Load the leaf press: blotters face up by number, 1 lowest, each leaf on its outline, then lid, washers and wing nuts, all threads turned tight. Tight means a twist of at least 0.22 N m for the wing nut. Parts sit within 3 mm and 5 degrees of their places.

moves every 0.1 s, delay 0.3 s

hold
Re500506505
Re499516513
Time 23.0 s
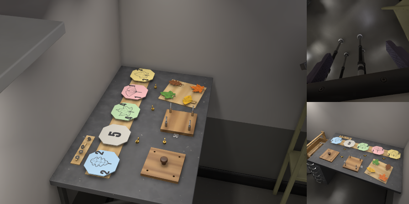C537 R651682480499600500561501579110e732649448

Re498523518
Re497518515
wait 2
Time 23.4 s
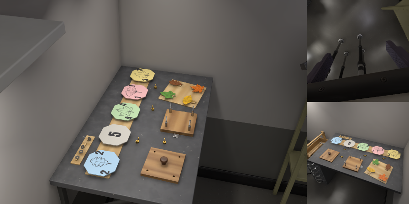C537 R651682480499600500561501579110e732652451

hold
B503500499
B510498497
B519496495
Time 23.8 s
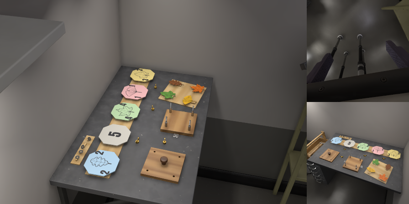C537 R651682480499600500561501579110e732657454

B529495493
B538494490
B546492488
B553490486
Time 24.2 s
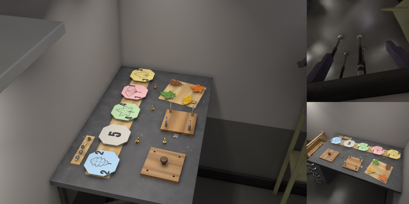C537 R650681483499600500562501579110e730657457

B559489484
B563489483
B566488483
B568487482
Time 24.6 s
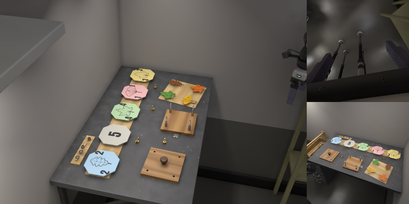C537 R639681502499600500565501576110e720657471

B568487482
B567488482
B564489483
B560489484
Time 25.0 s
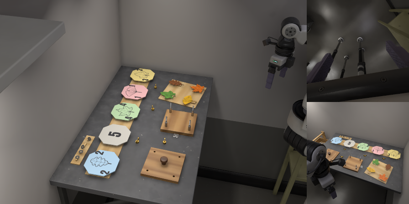C537 R627682528499600500569501573110e706657492

B555490485
B549491487
B541493489
B532494491
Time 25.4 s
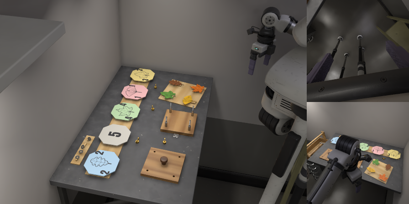C537 R618682550499600500572501569110e694657513

B523496494
B514498497
hold
hold
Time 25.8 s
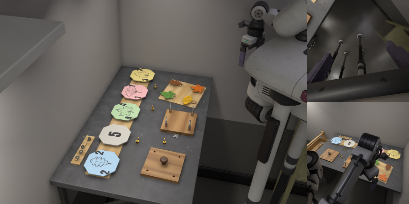C537 R612682567499600500574501567110e686657527

hold
hold
hold
R500501500
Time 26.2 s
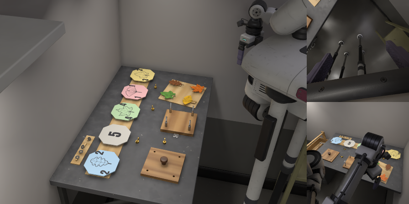C537 R611681569499600500575501567110e685657530

R500505500e500505500
R500512500e500513500
R500520500e500520500
R500525500e501524500
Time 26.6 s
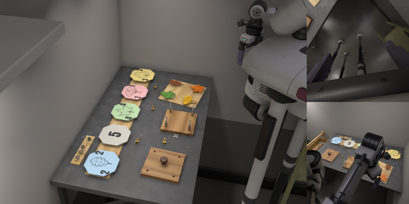C537 R611682570499600500575501567110e685657530

R500526500e501524500
R500524500e501523500
R500521500e500521500
R500520500e500520500
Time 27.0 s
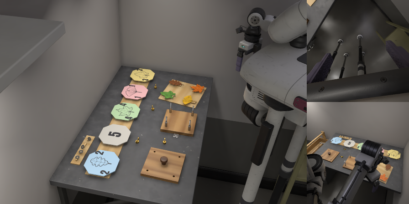C537 R611691570499600500575501567110e685665530

R500519500e500519500
R500518500e500518500
R500518500e500518500
R500516500e499517500
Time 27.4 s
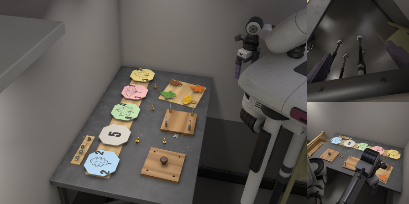C537 R611700570499600500575501567110e685674530

R500511500e498514500
hold
hold
hold
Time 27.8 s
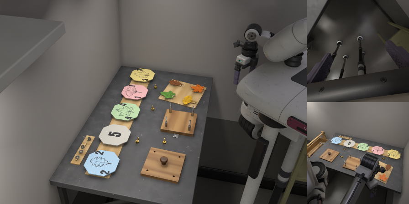C537 R611707570499600500575501567110e685682530

hold
hold
R489503502500499500500e495490502
R476505504e488484511
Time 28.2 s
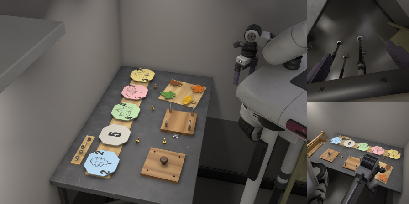C537 R611708570499600500575501567110e685683530

R460508506500498500500e479483525
R449512508500496500500e471485536
R442514509500496500500
R438514510500496500500e457494548
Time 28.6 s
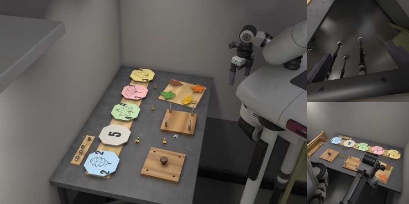C537 R604710571499600500574501567110e682680532

R437513510501496501500
R437514510501496501500
R437513510500496501500e446507542
R437513510500495501500e442514540
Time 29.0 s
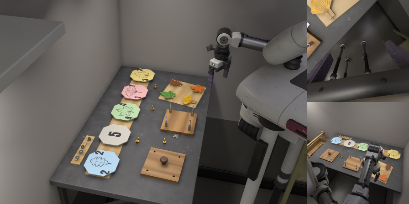C537 R579715575500600499570500572110e667674550

R437514510500496500500e441510532
R436514510501496500500e440504524
R436514510501496501500e440504519
R437514510500496501500e440506514
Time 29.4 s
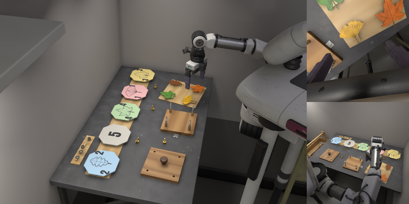C537 R552721579500600499565500576110e644676567

R437514510500496501500e439509510
R437514510501496501500e439511506
R440513510501496501500e442510501
R446512509500496501500
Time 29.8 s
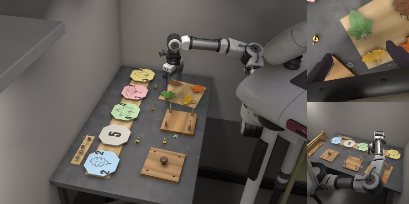C537 R525727583501600499560500580110e618678576

R459509507500497501500
R473507505
R487503503
R495501501
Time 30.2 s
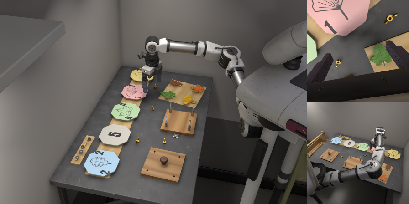C537 R501732587500600500555500583110e593683577

hold
R500500500500499500500
hold
hold
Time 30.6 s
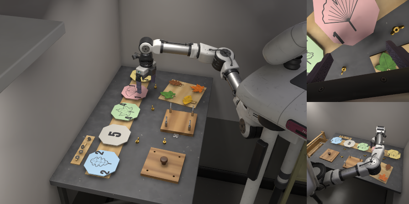C537 R496734588500600500555500583110e585685576

R495510498
R492520497500499500500
R493525498e495508501
R497523500e499508502
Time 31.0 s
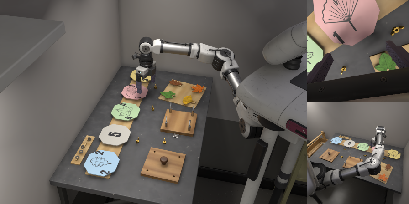C537 R496734588500600500554500584110e585685576

R499517501e500508502
R498513501
R497507502
R497503502500500500490
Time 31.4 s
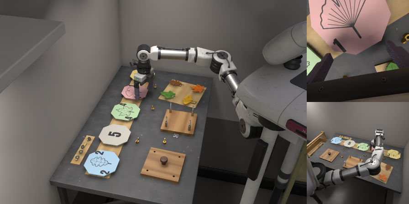C537 R493744587500600500553500585110e583689577

hold
hold
hold
R500498500
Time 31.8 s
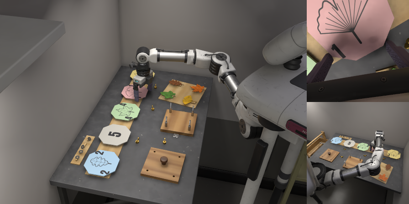C537 R492747588500600500554500584110e582691577

R500488499
R501476499
R503463496500500500490e502481495
R507457493e504476494
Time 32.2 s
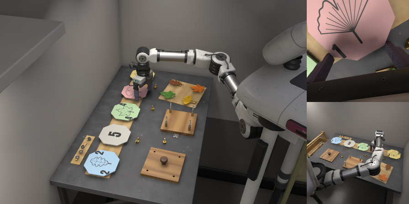C537 R492746588500600500554500584106e582691577

R512466487
R518483481
R528494471
R537498461e538490504
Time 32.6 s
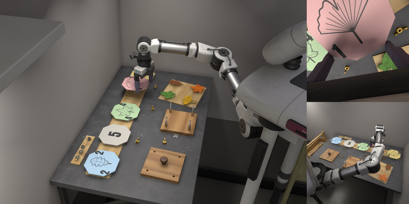C537 R494730585500600500554500584106e583684575

R542500455500501500500e541487501
R544501452e539493501
R545501452499501499500e534508505
R545501452499501499500e531509504
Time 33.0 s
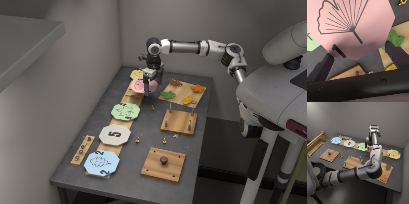C537 R507727571500600500554500584106e595679576

R545501452e530502499
R545501451500501499500e529496496
R543501454e527495496
R539501458e521494495
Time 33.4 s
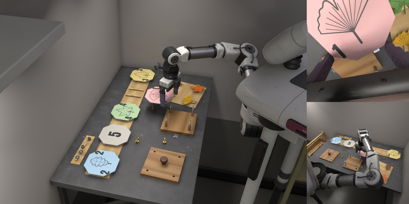C537 R526728551500600500555500584106e611679577

R529500468
R519500479499501500500
R510500489
hold
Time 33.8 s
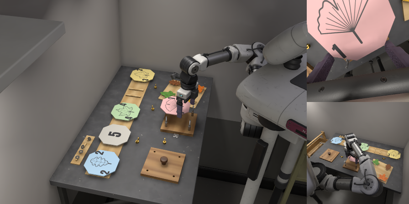C537 R543728532500600501556499583106e622677575

hold
hold
R499510500
R499522500
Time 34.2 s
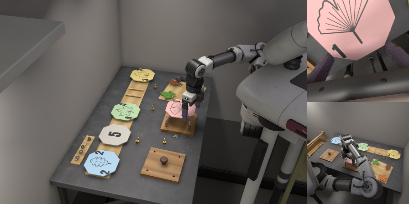C537 R547728528500600500556500583106e624677574

R499531500
R499534500
R500527500e498508503
R500518499500500500510e500503502
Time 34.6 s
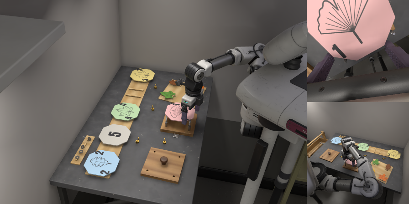C537 R547734528500600500556500583106e624678575

R500508500
hold
hold
hold
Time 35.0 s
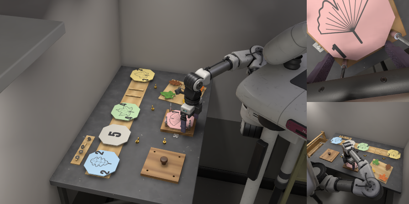C537 R547744528500600500556500583106e623682577

hold
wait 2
R500490500
R500478500
R500468500
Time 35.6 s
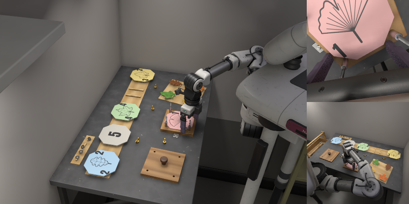C537 R547744528500600500556500583110e623682577

R500464502500500500487
R501472514500498500500
R502484530500497500500e517505498
R502493547500495500500e522514500
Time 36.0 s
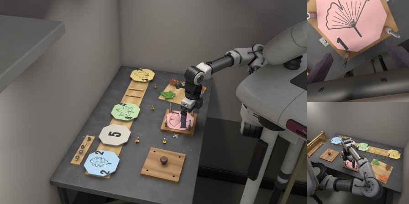C537 R547734528500600500556500583110e623680576

R502496558500494500500e522519501
R503499563500494500500e519520501
R503504564500494500500e517509497
R502512560501494500500e514501495
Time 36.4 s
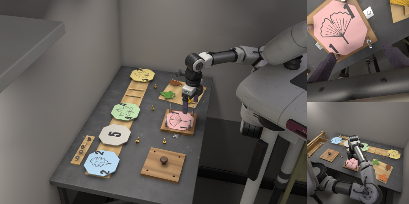C537 R547727543500600500551501586097e630682575

R502518553501494500500e509505498
R502518539501496500500
R501514526501498500500
R500508512501499500500
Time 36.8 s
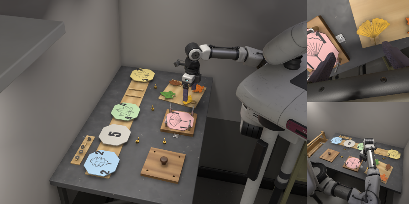C537 R549730569500600499544501590097e637687574

R500503504
hold
hold
R499511500500495500500
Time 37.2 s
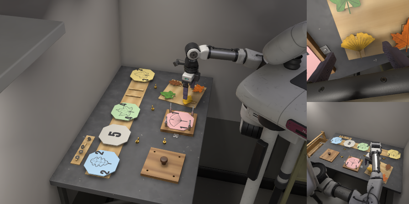C537 R549735578500600500541500591097e639690575

R499523500500490500500
R499527500500491500500
R500522500500495500490
R500512500
hold
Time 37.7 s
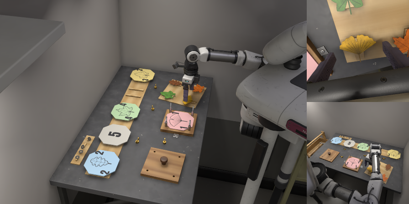C537 R549740578500600500534500594097e639694576

hold
R500498500
R500490500e500490498
R500479499
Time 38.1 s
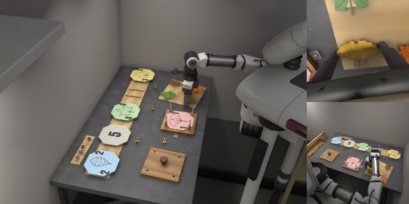C537 R549746578500600500530500596087e639698576

R499466497500499500500
R498459493
R495467487500498500500
R492479480500497500500e491485499
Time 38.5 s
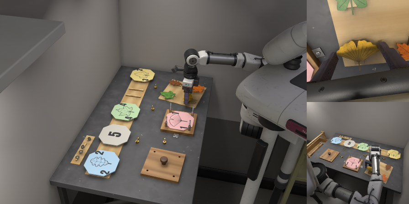C537 R549742578500600500530500596087e639694576

R488491468500496500500e487488501
R485498458500495500500e481491503
R481501450500494500500e474491504
R479500446500494500500e468489504
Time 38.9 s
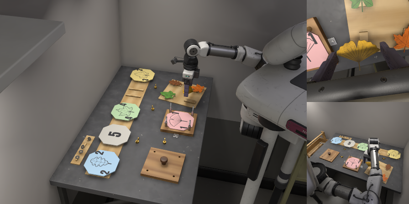C537 R547728573500600500527500596087e636687575

R481500447500494500500e466489503
R483501452499494500500e467489501
R487501465499495500500
R491500477499497500500
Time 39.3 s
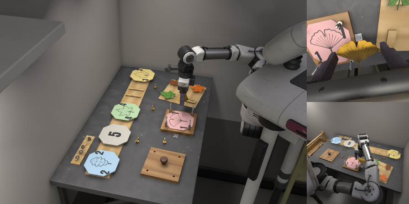C537 R539727553500600501519499598087e625683577

R496500489
hold
R500500500
hold
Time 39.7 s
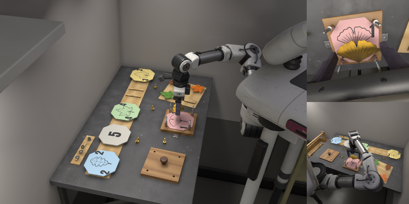C537 R533727537500600500512500599087e614679577

R499501500
R499510501500499500500
R498520501
R498528501
R499532500e499511504
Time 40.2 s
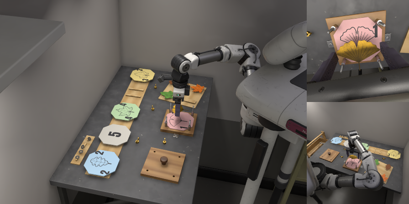C537 R533728536500600500512500599087e613679577

R500527500
R500517500501500500508
R500508500
hold
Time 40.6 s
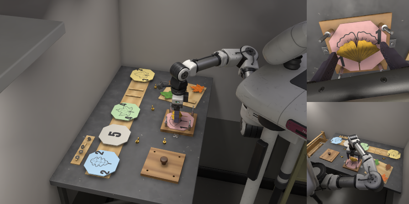C537 R532737536500600500511500599087e612684579

hold
hold
hold
hold
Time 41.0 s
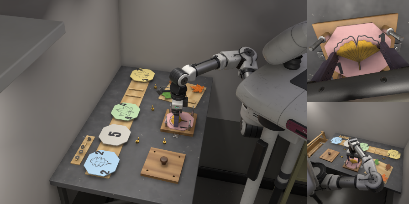C537 R532743536500600501511499599087e612685579

hold
R500490500
R500479500
R500470500
R499467498499500500515e500486495
R490474488499502500500e487482494
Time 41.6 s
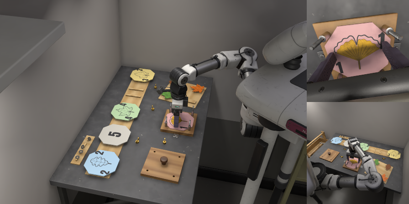C537 R532742536500600501511499599095e612685579

R479484476500504500500e469485494
R467492463500506500500e447497496
R460497455500508500500e434501492
R456500450500509500500e428505487
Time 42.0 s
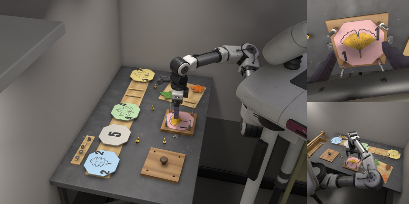C537 R531729534500600500512500599095e610679577

R455501449500509500500e431501479
R455503449500509501500e437496472
R455505450500510501500e437506469
R455507449500510501500e439512466
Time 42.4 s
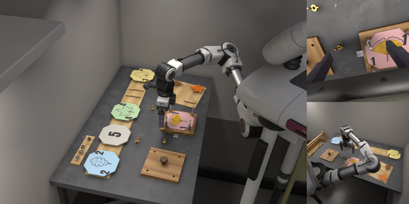C537 R514727516500600500523500597110e584678573

R454508449500509501500e445507460
R455507450500509501500e452501455
R456507450499509501500e457502453
R457508452499509501500e462503452
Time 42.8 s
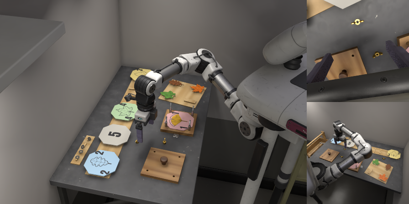C537 R495729494501600500537499593110e556680560

R460507456500508501500
R469505467500506501500
R479504478499504501500
R489502491
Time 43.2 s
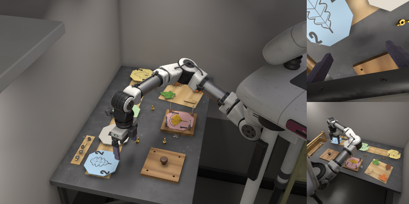C537 R476732473501600500549499587110e537681540

R496501498500501500500
hold
hold
R501509500
